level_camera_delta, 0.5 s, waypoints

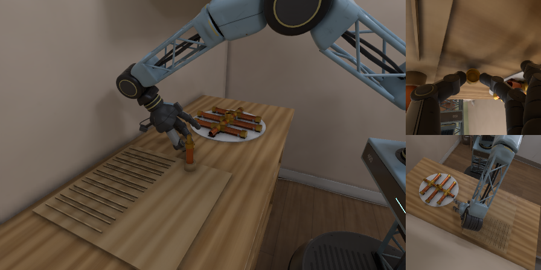R -49 402 693, 55 83 9, 3 -12 99, 22, tips 0 -25 176, 30 95 177, 0 21 178, -30 94 176. Base. Camera 437, 0 47 88, 100 -1 0

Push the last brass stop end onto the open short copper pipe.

R500507500500500500501t500499500i500500500m500501500r500500500 B500500500
